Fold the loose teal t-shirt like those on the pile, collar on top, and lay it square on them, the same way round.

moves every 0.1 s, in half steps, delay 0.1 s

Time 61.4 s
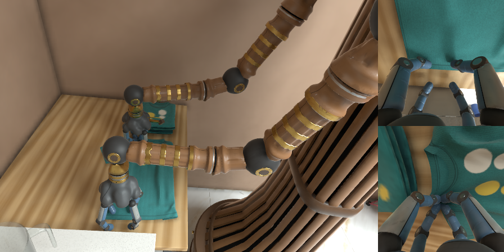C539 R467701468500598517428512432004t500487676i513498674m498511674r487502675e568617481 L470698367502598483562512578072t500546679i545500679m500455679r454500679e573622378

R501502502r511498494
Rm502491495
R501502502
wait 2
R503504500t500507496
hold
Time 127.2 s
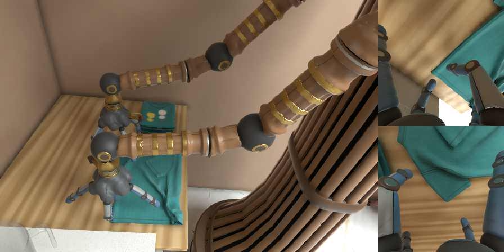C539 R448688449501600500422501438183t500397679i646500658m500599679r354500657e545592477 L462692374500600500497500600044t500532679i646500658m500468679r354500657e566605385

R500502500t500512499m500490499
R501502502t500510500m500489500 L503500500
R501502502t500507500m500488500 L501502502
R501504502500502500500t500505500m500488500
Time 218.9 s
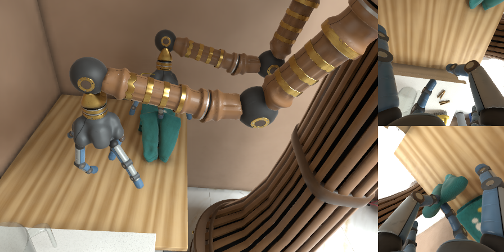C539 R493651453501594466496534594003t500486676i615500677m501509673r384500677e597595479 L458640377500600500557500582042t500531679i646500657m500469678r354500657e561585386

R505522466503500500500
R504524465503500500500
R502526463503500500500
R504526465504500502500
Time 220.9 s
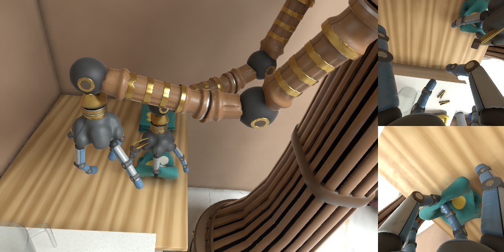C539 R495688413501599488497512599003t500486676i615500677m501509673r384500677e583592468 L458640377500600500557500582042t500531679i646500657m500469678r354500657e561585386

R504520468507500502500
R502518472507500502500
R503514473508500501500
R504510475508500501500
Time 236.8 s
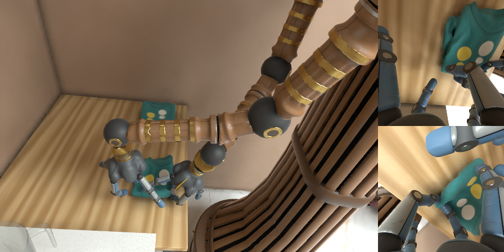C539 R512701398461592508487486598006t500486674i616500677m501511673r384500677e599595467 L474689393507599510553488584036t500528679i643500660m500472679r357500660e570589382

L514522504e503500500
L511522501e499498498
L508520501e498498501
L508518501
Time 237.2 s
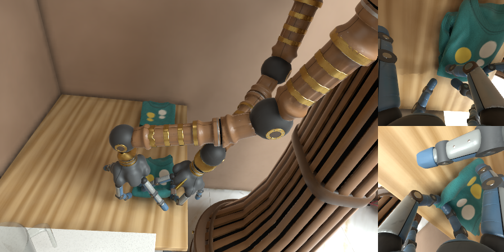C539 R512701398461592508487486598006t500486674i616500677m501511673r384500677e599595467 L477695393507599510553488584036t500528679i643500660m500472679r357500660e570590382

L507516502
L504514502
L504510502
L503506500
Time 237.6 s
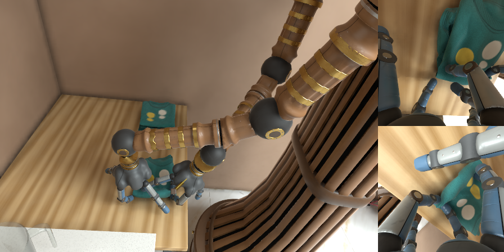C539 R512701398461592508487486598006t500486674i616500677m501511673r384500677e599595467 L478699394507599510553488584036t500528679i643500660m500472679r357500660e570589382

hold
hold
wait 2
L503502500
Lt500501501
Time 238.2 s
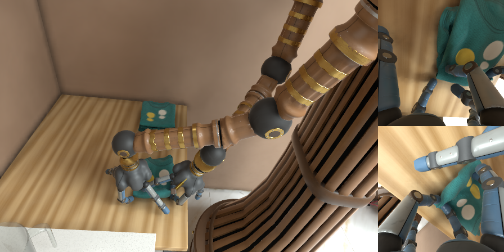C539 R512701398461592508487486598006t500486674i616500677m501511673r384500677e599595467 L478699393507599510553488584036t500528679i643500660m500472679r357500660e570589382

L503502500
hold
L501502502
Lt500502500
L503502500
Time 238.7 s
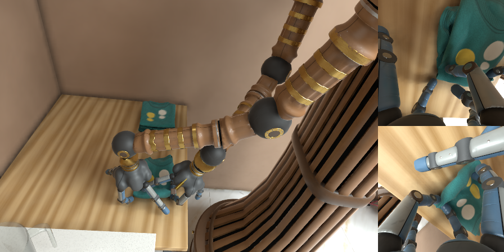C539 R512701398461592508487486598006t500486674i616500677m501511673r384500677e599595467 L478700394507599510553487584036t500528678i643500660m500472679r357500660e569589382

hold
L504502502t500502501
Lt500501500i503500498m500501499r498500498
L503502500t500497499i501500499m500507497r499500499
Lt500500501i502500498m500502500r497500497
Lt500499500i501500499m500502499r497500497
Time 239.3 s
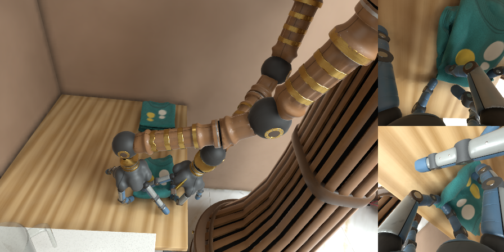C539 R512701398461592508487486598006t500486674i616500677m501511673r384500677e599595467 L478700394507599511553487584031t500526678i645500659m500476677r358500661e569589382

Lt500494497i496500503m500508496r500500499
L503502500t500501501i501500499m500499501r496500497
Lt500497499i498500501m500505498r497500498
L503502500t500493497i493500506m500510495r500500499
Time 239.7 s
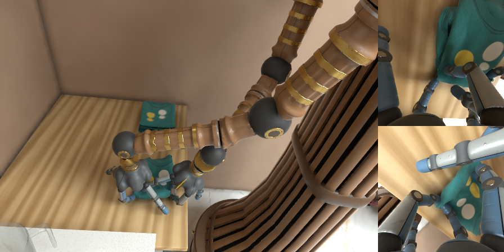C539 R512701398461592508487486598006t500486674i616500677m501511673r384500677e599595467 L478700394507599511553487584026t500524677i644500659m500478677r358500661e569589382

L503504500t500489495i492500506m500516492r506500505
Li492500506r508500506
Lt500496498i492500506m500506497r508500506
L500502500t500500501i492500505m500499502r508500506
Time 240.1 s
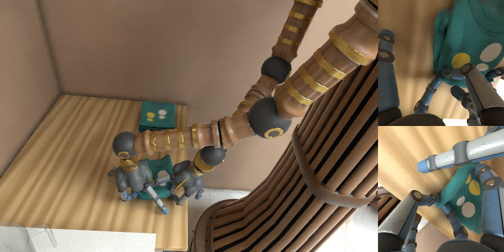C539 R512701398461592508487486598006t500486674i616500677m501511673r384500677e599595467 L478700394507599510553487584005t500516673i634500667m500491670r365500667e569589382

Lt500503502i492500505m500495503r508500505
Lt500504503i492500505m500494504r508500505
L503504500t500504503i492500505m500494504r503500502
Lt500504503i496500502m500495503r501500500
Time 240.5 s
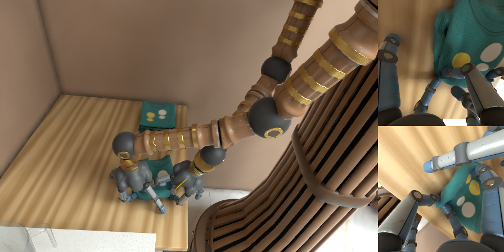C539 R512701398461592508487486598006t500486674i616500677m501511673r384500677e599595467 L478701394507599510553487584013t500517675i624500673m500485675r373500672e569589382

L501502502t500502502i499500500m500500501r500500499
Lm500501500
Lt500499500m500506497r502500501
Lt500494498i499500500m500513493r504500502
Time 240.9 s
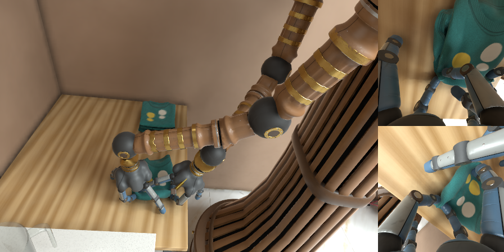C539 R512701398461592508487486598006t500486674i616500677m501511673r384500677e599595467 L478700394507599511553487584012t500516675i623500673m500485675r374500672e569589382

Lt500493497i496500502m500513492r506500503
L502504499i495500503r507500503
Lt500495498i495500503m500508496r506500503
hold
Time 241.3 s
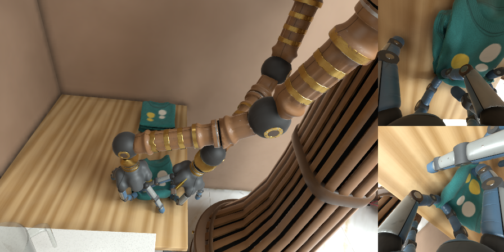C539 R512701398461592508487486598006t500486674i616500677m501511673r384500677e599595467 L478701394507599511553487584004t500514674i619500676m500490673r382500675e569589382

Li497500501
Lt500494497m500509495r502500501
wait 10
R501498502497500500500 L501500502
R501494504493500501500 L502494506
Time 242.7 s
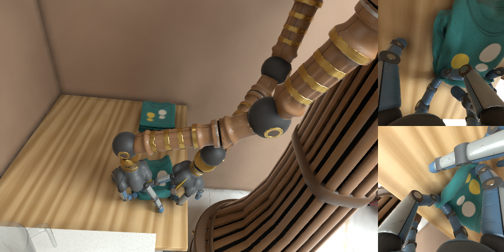C539 R512701398461592507487487598006t500486674i616500677m501511673r384500677e599595468 L478700394507599511553487584003t500514674i615500677m500491673r384500677e569589382

R501488504490500501500t500505497 L502490509497498503500
R502484506490500501500 L502486511t500494497
R502480509489500502500t500502500i499500501m499497499r501500500 L503482513497500500500
R502478511489500502500t500498502m499502502 L502478514497500500500
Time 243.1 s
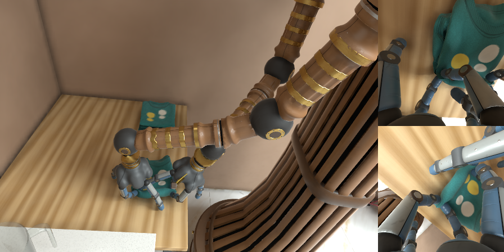C539 R512698399460592500487494599006t500486675i616500677m501511673r385500677e605596471 L478698396506599509553489584003t500513675i615500677m500491673r384500677e571590382

R502474511489500502500 L499476517t500494497m500510494
R501472513486500502500t500501500m500500501 L499474517497500500500
R502472517486500502500m500498499 L500470518
R502470517489500502500m500498499 L500468521497500500500t500493497
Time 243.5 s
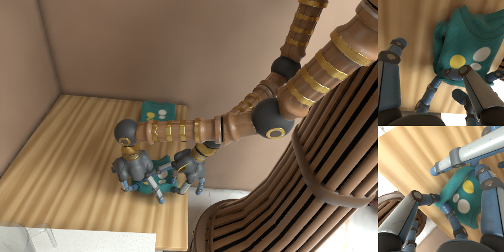C539 R512692401459591491486504599008t500485676i615500678m500512675r385500677e614596476 L478692399506600507553491584003t500513675i615500677m500491674r384500677e572590383

R502466520491500502500i500500499 L500466524
R501462523494500500500 L500462527498500501500
R500458527497500500500 L499458530497500500500t500493496m500511494
R498454531497500500500t500503499i501500500m500496499r499500500 L501454534
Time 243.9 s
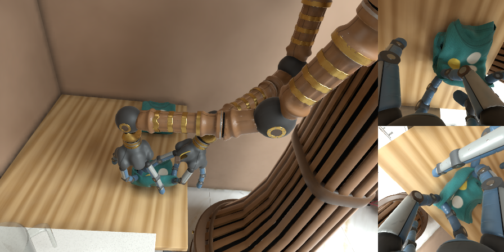C539 R512684406459590486486509599008t500485676i615500677m500512675r385500677e621596479 L477684405506600505553492585003t500513675i615500677m499490674r384500677e574590384

R500452537496500501500t500504498m500494497 L499450538
R499450541t500505497m500492496 L497448540498500501500t500492496m501512493
R500448543497500500500t500507496m500490494 L497446542497500500500
R497446545497500500500t500508496m500489494 L499446541
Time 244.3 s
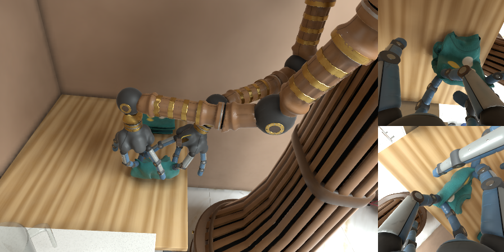C539 R512673415459590484486512598005t500486676i616500677m500510674r384500677e628595482 L477673414506600504553494585002t500513676i615500677m500490675r384500677e574589388

R496448544497500500500t500509495m500489493 L497446542499500498500
R497448542497502500500m500489493 L496448541m500513492
R497450542m500488493 L496448541e489486533
R496450541503500500500 L497450540503500500500t500491495e491486532
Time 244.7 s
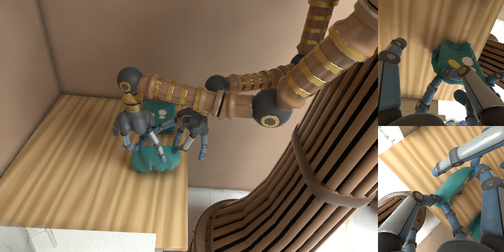C539 R511661424459589482486514598004t500486676i615500677m500510674r384500677e633594483 L476661423506600503553494585002t500513676i615500677m499491675r384500677e572587393

R496452541506500500500 L497450542
R496452541506500500500 L496452541504500499500
R496452541 L494450542504500499500
R496452541504500499500 L496452541506500500500
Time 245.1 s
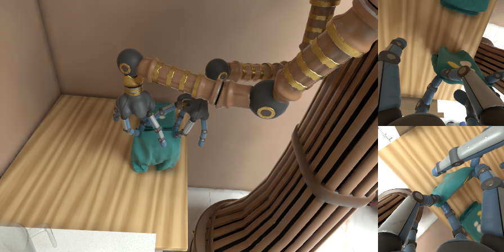C539 R510651434459590484486511598004t500486676i615500677m500510675r384500677e635593484 L474651432506600506553492585002t500512676i615500677m499490675r384500677e570584399

R496456538506500500500 L497456540
R496458538506502500500 L496458538503500500500
R496462535506502500500 L496460535504500499500
R498464531506500500500t500508496m500490494 L496462532506500500500
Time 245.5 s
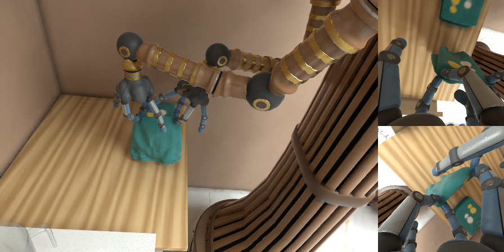C539 R509642443459590487486508599004t500486676i615500677m500510675r384500677e636593484 L473642441506599509553489584002t500513676i615500677m499490675r384500677e568581404

R498466531506500500500t500506497m500492495r501500500 L497466530506500500500
R498468528506500500500t500502499i499500500m500498499 L497470530506500500500
R498472525507500499500t500502499 L497472527506500500500
R497474524507500499500m500498499 L499474523506500500500
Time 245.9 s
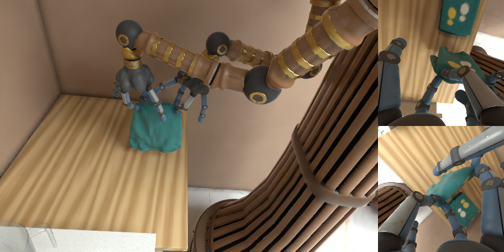C539 R508635449459591491486504599006t500486676i614500677m500511675r385500677e635593484 L472635448506599513553486584002t500513676i615500677m499491675r384500677e567579408

R499476523506502500500i501500500 L499476523506500500500
R499478520506502500500 L497478521506500500500
R499480517506500500500 L499480517506500500500
R499482517506500500500 L499482514506500500500
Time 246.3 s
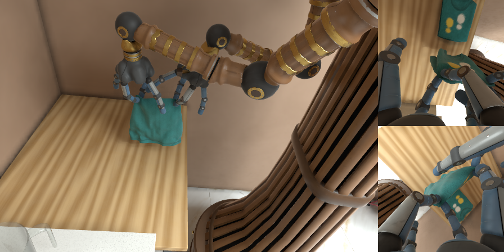C539 R507630455459591495486500599006t500486677i616500677m500511675r385500677e634594484 L471630453506598517553483583002t500513676i615500677m499491675r384500677e566577410

R499484514506500500500r499500500 L499484514506500500500
R499486511 L501486513506500500500
R502492506503500500500 L501490507
R503496500
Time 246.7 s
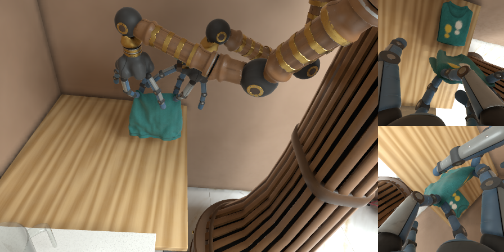C539 R507628458459591497486497599006t500486677i616500677m500511675r384500677e633594484 L471628457506598520553480583002t500513676i615500677m499491675r384500677e565577412

hold
hold
hold
hold
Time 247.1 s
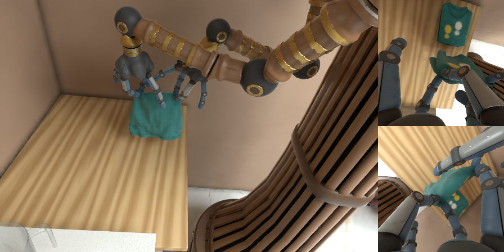C539 R507628458459591497486497599006t500486677i616500677m500511675r384500677e633594484 L471628456506598520553480583002t500513676i615500677m499491675r384500677e565577412

R502500496
hold
R502498496
hold
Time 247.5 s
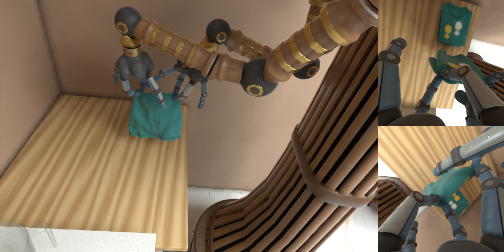C539 R507628457459591497486497599006t500486677i616500677m500511675r384500677e633594483 L471628456506598520553480583002t500513676i615500677m499491675r384500677e565577412

hold
hold
hold
hold
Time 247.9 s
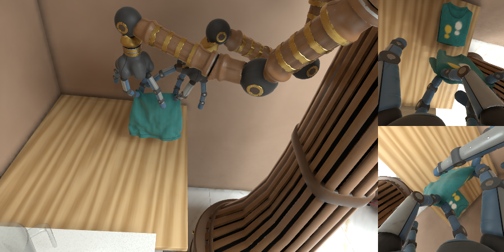C539 R507628457458591497486497599006t500486677i616500677m500511675r384500677e633594483 L471628456506598520553480583002t500513676i615500677m499491675r384500677e565577412

hold
hold
hold
hold
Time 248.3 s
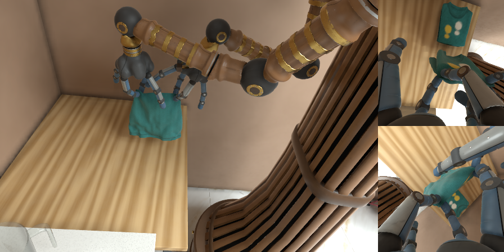C539 R507628457459591497486497599006t500486677i616500677m500511675r384500677e633594483 L471628456506598520553480583002t500513676i615500677m499491675r384500677e565577412

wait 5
R503496497e491508505 Le497500508
Re488518505 L503496497e495510510
Re486528499 Le494518508
Re485532495 Le492522507
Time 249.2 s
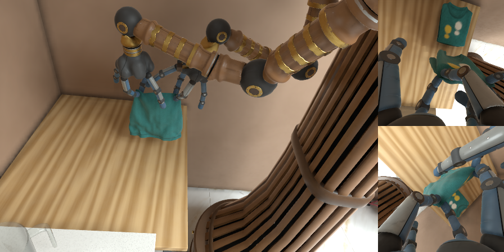C539 R507628457458591497486497599006t500486677i615500677m500511675r384500677e632597484 L471628456505598520553480583002t500513676i615500677m499491675r384500677e565579413

R502500496e483530496 L500500497e491520508
Re486524496 Le492514507
R500498497
hold
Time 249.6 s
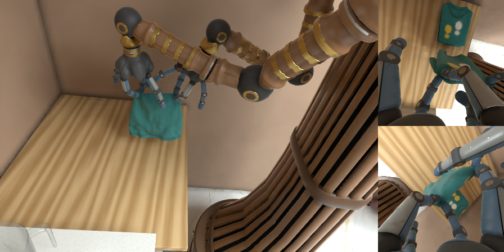C539 R507628457458591497486497599006t500486677i615500677m500511675r384500677e630602484 L471628456505598520553480583002t500513676i615500677m499491675r384500677e565583414

hold
hold
hold
hold
hold
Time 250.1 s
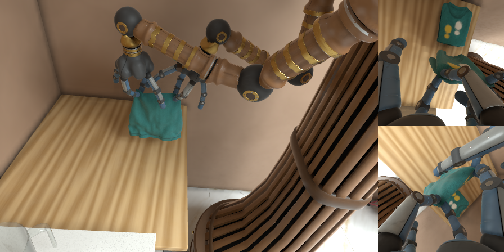C539 R507628457458591497486497599006t500486677i615500677m500511675r384500677e630602484 L471628456506598520553480583002t500513676i615500677m499491675r384500677e565582414

hold
hold
R502500511 L504498510504500499500
R502500527502500499500 L503500524510500499500
R503500546 L502502541513498499500
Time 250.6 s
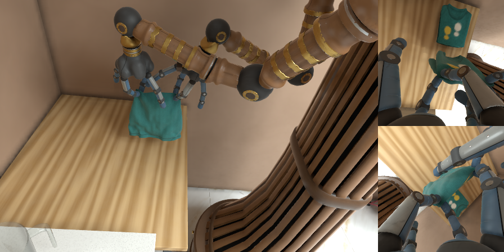C539 R507628460459591498486496599006t500486677i615500677m500511675r384500677e631602484 L471628459506597523553477582002t500513676i615500677m499491675r384500677e564582414

R500502558500500497500 L501502555514498501500
R500502572502500496500 L500500569517496501500
R496500583507502496500m500496498 L499500581518496500500
R494500593513502497500 L498502592521496500500
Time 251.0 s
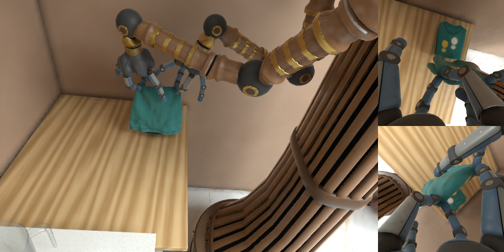C539 R506629476461592500487495599006t500486677i615500677m500511675r384500677e631602483 L470629475506594535550467580002t500513676i615500677m499491675r384500677e564579419

R492502597517502495500t500504498m500494497 L497504596523496501500
R495504600520502496500t500506497m500492495 L496504599524494500500
R496502599524504497500t500507496m500490494 L498504600524494500500
R496502599527504498500t500508496m500488493 L499502602525496502500
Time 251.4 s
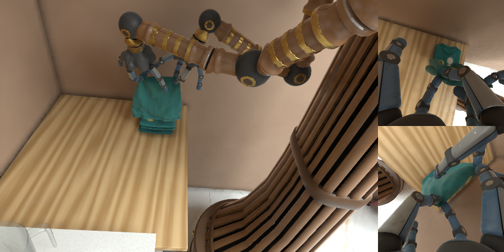C539 R505630499464592513488482597005t500487676i615500677m500511675r384500677e628602483 L469630498505587549547454575002t500513676i616500677m500491675r384500677e562574424

R498502600530504498500t500509495m500486492 L501502601525496502500e491472529
R498504600531502499500 L499504599525494502500e485470532
R498506598530500501500t500509495m500486491 L499504599524496500500
R500506591528500502500 L498508592523496501500
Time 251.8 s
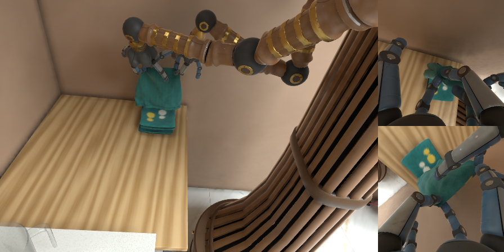C539 R504631522466588532488462592004t500487676i615500677m500511676r384500677e626603483 L468631521505577564545441567002t500513677i616500677m500491674r384500677e559567431

R500510579525502502500 L499510581521498503500
R500518558517502501500t500509495 L501518555515498502500
R501528531510500502500 L502526530510498502500
R503540495e516498510 L502542493503500500500
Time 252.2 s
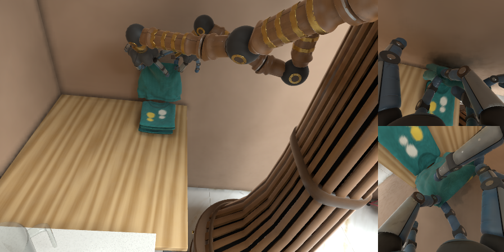C539 R503635536466584543489451586004t500488676i615500677m500511676r384500677e627602484 L468635535504570572545435561002t500513677i616500677m500491674r384500677e553562432

R505550463 L502550463498500501500
R504546446t500507496m500488493r501500500 L505546448496498501500
R504536444498500501500t500506497m500490494 L507536444493500501500
R505526451494500500500t500507496m500488493 L503522452493500501500
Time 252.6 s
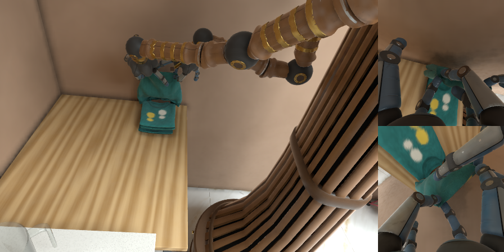C539 R504645527465583543489451586004t500488676i615500677m499511676r385500677e631602485 L468645526504572569545437563002t500513677i616500677m500491674r384500677e554567428

R504516465494500500500t500503498i499500500m501494496 L504516465494500500500
R501506480t500502499m500496498 L504508480
hold
Ri501500500
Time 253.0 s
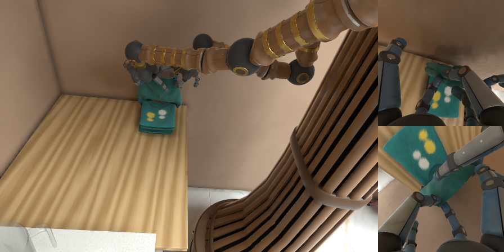C539 R504648523465584541489453588005t500487677i614500677m500512676r385500677e632602485 L468648521504574568545438565002t500513677i616500677m500491674r384500677e556569427

hold
hold
hold
Rr499500500 L502496496
hold
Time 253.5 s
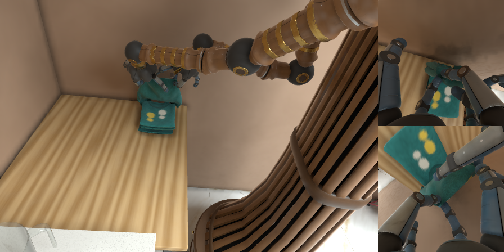C539 R504648523465584541489453588005t500487677i616500677m500512677r384500677e632602485 L468648521504574567545438565002t500513677i616500677m500491674r384500677e556569427

L503496497
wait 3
R502500485498500501500 L502500485497500500500
R503504470496500501500 L503504470494500500500
R503508460 L504510462493500501500
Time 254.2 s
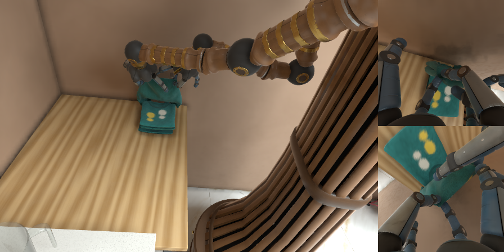C539 R504648521465585540489454588005t500487677i616500677m500512677r384500677e632602485 L468648519504575566545439566002t500513677i616500677m500491674r384500677e557570426

R504514456 L503514458492500499500
R504520456499500498500 L504520456492500499500
R503526458496498498500 L503522458492500499500
R503528460494498500500 L504528459492500499500
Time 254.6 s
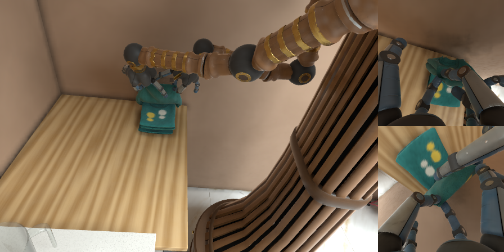C539 R504652512465586538489455589005t500487677i616500677m500512677r384500677e633601485 L469652511504579562545443569002t500513677i616500677m500491674r384500677e558574423

R504530459496500501500 L503530460490500501500
R504534462496500501500 L504532465492500499500
R504536465494500500500t500504498m500494497 L504534468494500500500
R502536469494500500500t500503498m500495497 L504536468494500500500
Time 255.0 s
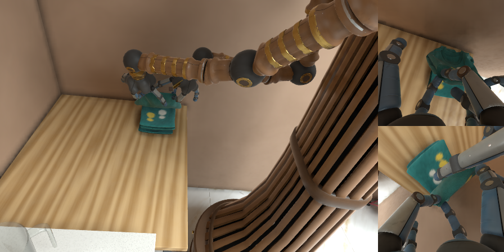C539 R505660504465587535489459590005t500487677i616500677m500512676r384500677e633601484 L469659503504582557544448573002t500513677i616500677m500491674r384500677e558576420

R502534472496500501500t500503499 L503536470492500499500
R504532478494498500500 L501530477493500501500
R504526483 L504524483494500500500
R502514490497500500500 L504512489
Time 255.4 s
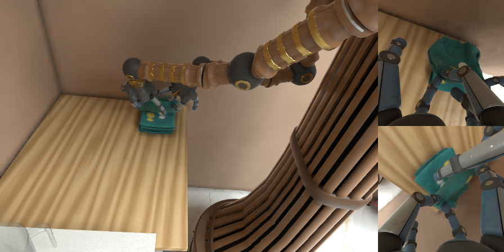C539 R505667499465588532488462592005t500487677i616500677m500511676r384500677e633601484 L469667497504585553544451575002t500513677i616500677m500491674r384500677e557576418

hold
hold
L503498497
hold
R503498497 L502500496
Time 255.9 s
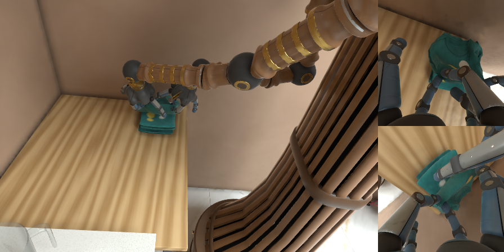C539 R505669498466588531488463592005t500487677i616500677m500511676r384500677e633601484 L469669497505585552544452576002t500513677i616500677m500491674r384500677e556576418

R502508490498500501500 L502510490498500501500
R504520483496500501500 L504522483497500503500
R506528479496500501500 L504528478493500501500
R504532478496500501500 L504530478492500499500
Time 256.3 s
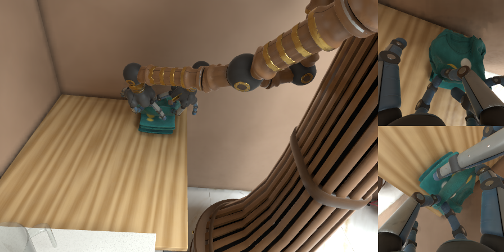C539 R505673495465589529489465593005t500487677i616500677m500511676r384500677e633601484 L469673494504587549545455577002t500513677i616500677m500491674r384500677e556577417

R504532478496500501500 L504530480494500500500
R503530479494500500500 L504528480496498501500
R503526482 L503524482496498501500
R504520483497500500500 L504522483494500500500
